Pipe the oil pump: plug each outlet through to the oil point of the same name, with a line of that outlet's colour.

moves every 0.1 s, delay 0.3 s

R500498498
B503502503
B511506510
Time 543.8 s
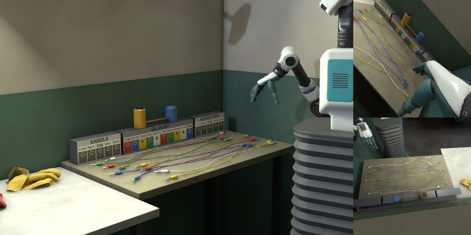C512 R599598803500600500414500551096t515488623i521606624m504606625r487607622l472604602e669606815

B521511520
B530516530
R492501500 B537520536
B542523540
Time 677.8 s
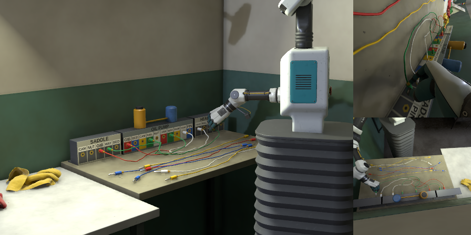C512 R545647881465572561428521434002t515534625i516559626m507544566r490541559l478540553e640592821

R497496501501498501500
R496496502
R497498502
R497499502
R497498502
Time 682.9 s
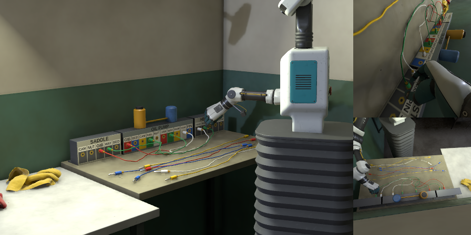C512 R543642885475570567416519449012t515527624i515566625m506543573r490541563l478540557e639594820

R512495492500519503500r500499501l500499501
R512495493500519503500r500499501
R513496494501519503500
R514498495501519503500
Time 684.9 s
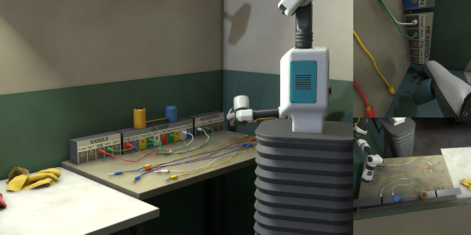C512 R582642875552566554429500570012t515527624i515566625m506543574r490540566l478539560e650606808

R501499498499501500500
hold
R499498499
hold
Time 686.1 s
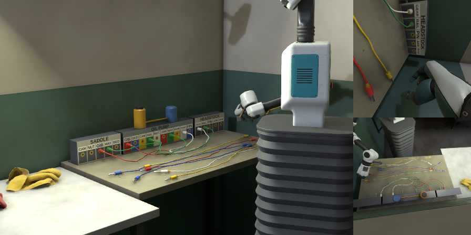C512 R590634873554566553430500572012t515527624i515566625m506543574r490540566l478539560e659584816

hold
hold
hold
R497504502
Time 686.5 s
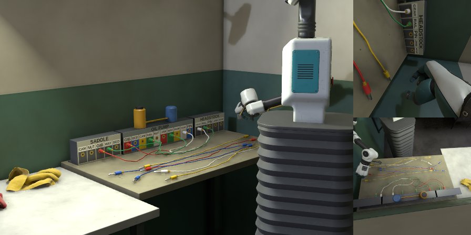C512 R591633873554566552430500572012t515527624i515566625m506543574r490540566l478539560e659584814

R494511506
R492522508
R492531508
R494536506
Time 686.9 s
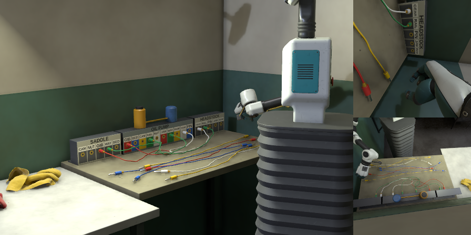C512 R590635874554566552431500572012t515527624i515566625m506543574r490540566l478539560e657590811

R496536503501500499500
R498529501
R498521499
R499513499500500501500
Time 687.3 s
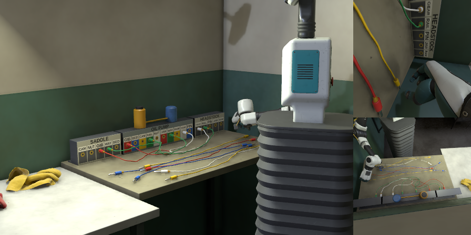C512 R587650877555565552431500572012t515527624i515566625m506543574r490540566l478539560e649606800

R500508499t499505500i500495500
R500504500
Ri501495500
Rt501505500i501493500
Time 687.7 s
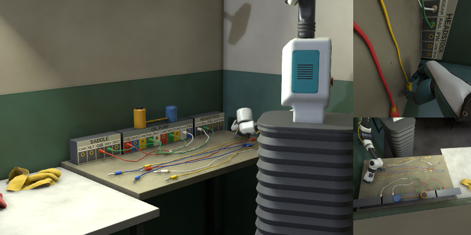C512 R587657877555565552431500572011t514528624i515566626m506543574r490540566l478539560e646610796

R501501499t501505500i501493500
Ri501492499
R502500499t500505500i501490499
Rt500502499i501492498
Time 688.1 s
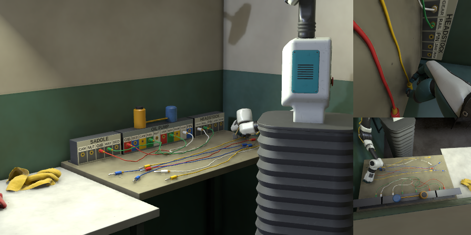C512 R586657877554565553431499572003t515534624i515563627m506543574r490540566l478539560e645610796

Rt501507497i502488496m500500499r500500499l500500499
Rt502512495i503485494m501500497r500500497l501500497
R501499498t502513496
Rm500500497r500500497l501501497
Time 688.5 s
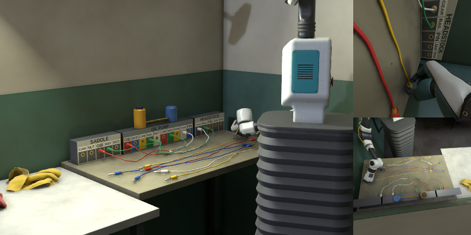C512 R587657877554565553431499572002t515534625i515560627m506543574r490540566l478539559e646610796

Rt501511497m500500497r500500497l501501497
Rm500500497
R502496497m500500497r500500497l500500498
R504491495t501512496m500500497r500500497l500500498
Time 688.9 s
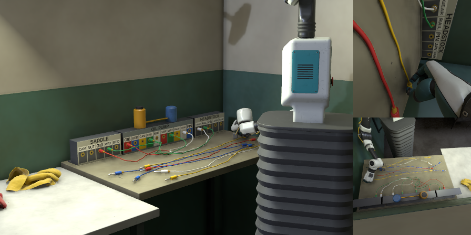C512 R587657877554565553431500572001t515535624i516559626m506544570r490540562l479540556e646609796

R506482493t501510497i501489497m500500497l500500498
R507474491t501507498i500492498m500500497r500501498l500501498
R508464488t501506498i500493498m500501498l500501499
R506458487t501507498m500501500r499502500l500501500
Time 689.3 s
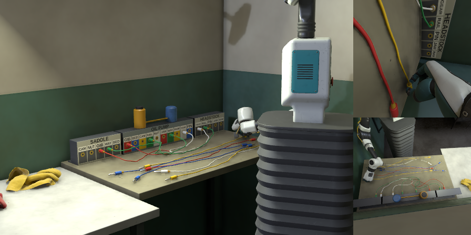C512 R588654876555565552431500572001t515535624i516559626m506544567r490540559l479540553e649607797

R499463489t501509497i501491497
R493473493t501510497m500500499
R493485497t501509498r500501499
R497493499t501507498i501493498m500499500r500501500
